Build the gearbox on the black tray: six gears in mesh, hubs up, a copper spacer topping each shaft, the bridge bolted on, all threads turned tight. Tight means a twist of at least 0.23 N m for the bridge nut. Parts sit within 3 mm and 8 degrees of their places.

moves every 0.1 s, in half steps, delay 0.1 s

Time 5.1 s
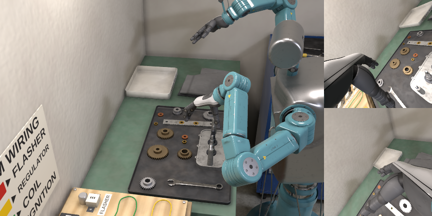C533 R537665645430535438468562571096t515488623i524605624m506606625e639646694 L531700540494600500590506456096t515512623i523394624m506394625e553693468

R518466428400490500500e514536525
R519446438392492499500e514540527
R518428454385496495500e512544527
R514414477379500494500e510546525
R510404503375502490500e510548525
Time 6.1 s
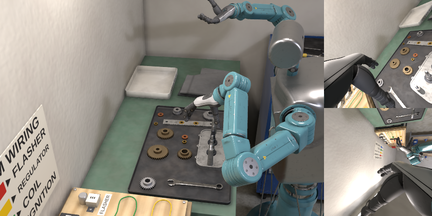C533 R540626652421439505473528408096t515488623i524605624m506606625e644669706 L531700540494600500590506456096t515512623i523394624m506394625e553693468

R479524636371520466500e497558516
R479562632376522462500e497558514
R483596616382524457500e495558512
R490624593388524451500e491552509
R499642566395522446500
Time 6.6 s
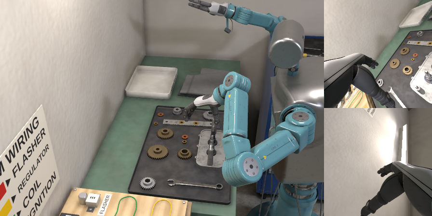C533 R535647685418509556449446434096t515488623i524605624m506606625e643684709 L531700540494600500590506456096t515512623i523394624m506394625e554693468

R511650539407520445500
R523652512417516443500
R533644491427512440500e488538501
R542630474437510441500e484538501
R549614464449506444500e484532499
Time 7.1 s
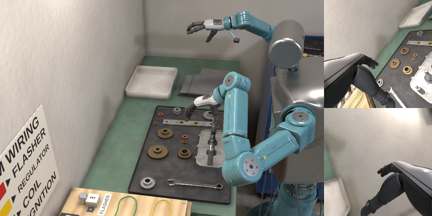C533 R543687687449580533414452484096t515488623i524605624m506606625e640697710 L531700540494600500590506456096t515512623i523394624m506394625e554693468

R555598459458504447500e490526499
R557582459466502451500e490522499
R553564464472500456500e488518499
R548550468479498462500e488516499
R542536474483496469500
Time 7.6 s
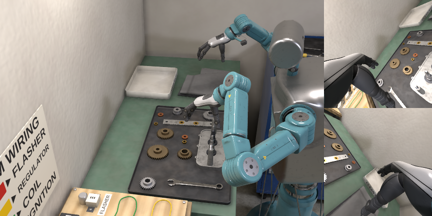C533 R558708676487599506401488494096t515488623i524605624m506606625e636704710 L531700540494600500590506456096t515512623i523394624m506394625e553693468

R534526479488496477500
R523518486493498485500
R511510493497500492500e496500498
R504504498498500496500e494502498
R500500500
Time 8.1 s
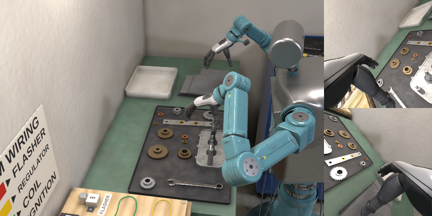C533 R564712672500600500400500493096t515488623i524605624m506606625e636706709 L531700540494600500590506456096t515512623i523394624m506394625e553693468

R498500500500500500500
hold
R500498500
B504505500
B514514500
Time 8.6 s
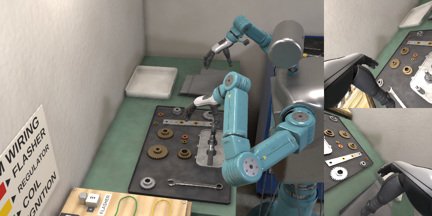C533 R563712672500600500400500493096t515488623i524605624m506606625e635705709 L531700539494600500590506456096t515512623i523394624m506394625e553693467

B525525500
R494502497 B531531500
B530530500
B523522500
B511510499
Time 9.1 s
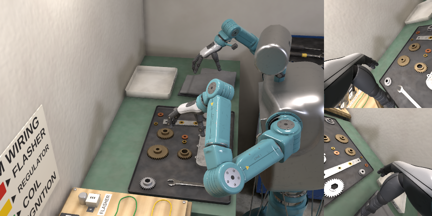C533 R546712660500600500400500493096t515488623i524605624m506606625e619705698 L514700528494600500590506456096t515512623i523394624m506394625e536693456

hold
hold
hold
hold
hold
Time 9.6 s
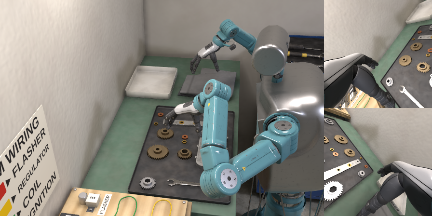C533 R546712661500600500400500493096t515488623i524605624m506606625e618705698 L514700528494600500590506456096t515512623i523394624m506394625e536693456

hold
hold
hold
R500498500 L500498500
R502490500e506484500 L502490500e502494502
R502478500e512468499 L502478500e504484504
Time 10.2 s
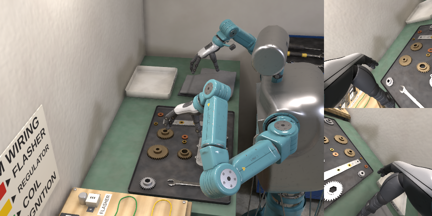C533 R546711661500600500400500493096t515488623i524605624m506606625e619704698 L514699528494600500590506456096t515512623i523394624m506394625e536692456

R502466500e518450501 L504464500e508472503
R502456500500500502500e522434500 L502456500500500502500e510462503
R500448500e528416500 L500448500e508456503
R500446498e526412500 L500446500e507456507
R500448500e510436499 L502448500e508458505
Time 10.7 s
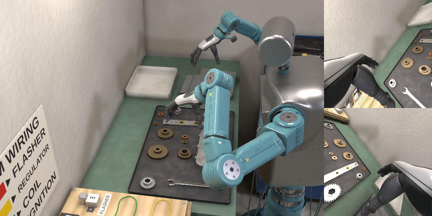C533 R547699660499600500400499493096t515488623i524605624m506606625e625686698 L514687528493600500590506456096t515512623i523394624m506394625e538683458

R500454500e498462498 L500454500e510460503
R500458500e492472497 L500458500e512460501
R500456500e492470497 L500458500e512458501
R500454500e492468497 L500456500e510458501
R500462500e494470497 L500462500e510464501
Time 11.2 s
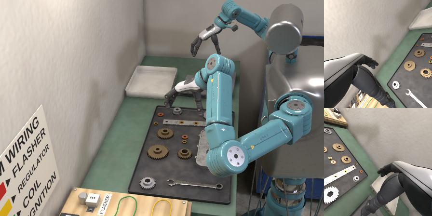C533 R547687660499600500400499493096t515488623i524605624m506606625e623676697 L514675528493600500590506456096t515512623i523394624m506394625e540672458

R498462500e496470496 L498462500e510464501
R498458500e496466496 L500458500e510460501
R500454500e494464497 L500456500e508458503
R500460500e496466496 L500460500e508462503
R498460500e496466496 L498458500e506462503
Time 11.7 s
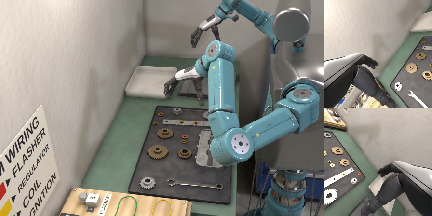C533 R547677660499600500400499493096t515488623i524605624m506606625e622668696 L514665528493600500590506456096t515512623i523394624m506394625e543662459

R500464500e498466496 L498462500e506464503
R500464500e498468496 L500464500e506466502
R500466500e498468496 L500466500e506466502
R498468500e498468496 L500468500e506468502
R498466500e498468496 L498468500500500498500e504470504
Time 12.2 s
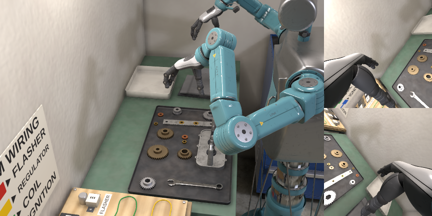C533 R547667661499600500400499493096t515488623i524605624m506606625e622660695 L514655528493600500590506456096t515512623i523394624m506394625e544653459

R498466500500500498500e498466496 L498466500e504470506
R500470500e506462498 L498470500e508470501
R500482500e508472497 L500482500e506480500
L500494500
hold
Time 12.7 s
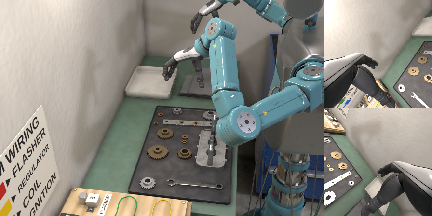C533 R547662661500600500400500493096t515488623i524605624m506606625e622652694 L514649528494600500590506456096t515512623i523394624m506394625e546647460

hold
hold
hold
R500502498i500498501
R501516488t500505501i500491501m500494500
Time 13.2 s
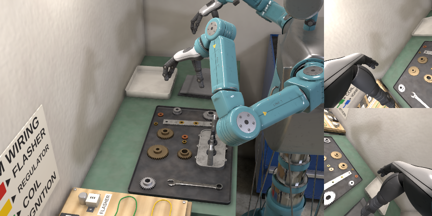C533 R546662660500600500400500493096t515488623i524605624m506606625e622653695 L514649528494600500590506456096t515512623i523394624m506394625e546647460

R506536477t500511501i500486501m500488500
R510562469500498500500t500512501i500488500m500488500
R511582463t500513500i500490500m500488500
R509592461t500512500i500489500m500488500
R509596463t500512500i500496500m500488500
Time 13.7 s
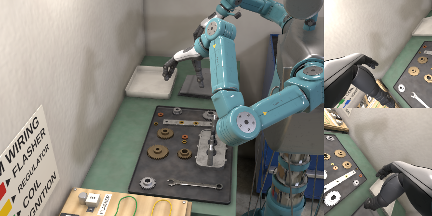C533 R548678652500600500400500492066t515505624i524586626m506588625e628654695 L514649528494600500590506456096t515512623i523394624m506394625e546647460

R509596467500498500500t500505500i500496500m500495500
R508596469t500504500i500497500m500496500
R508598471i500498500
R506600473498498500500t500511499i499494499m500494499
R506600473t500502500i500499500m500499500
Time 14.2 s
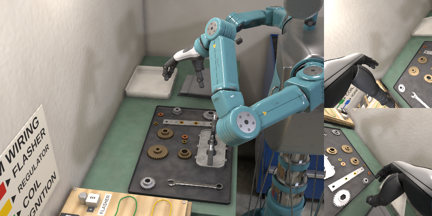C533 R550704645500600500400500491050t515515624i524580625m506580625e631662693 L514649528494600500590506456096t515512623i523394624m506394625e545647460

R506600477500498502500t500499500
R506600479
R505600482
R503600484500498500500
R503600488t500499500
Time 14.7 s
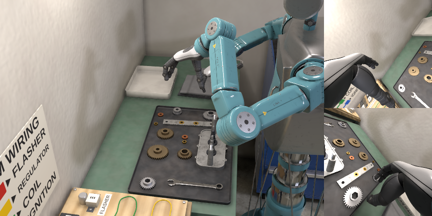C533 R552730639500600500401500489051t515514624i524580626m506580625e633677687 L514649528494600500590506456096t515512623i523394624m506394625e545647460

R503598492
R502590494
R502570496500498500500
R502550498
R500526500
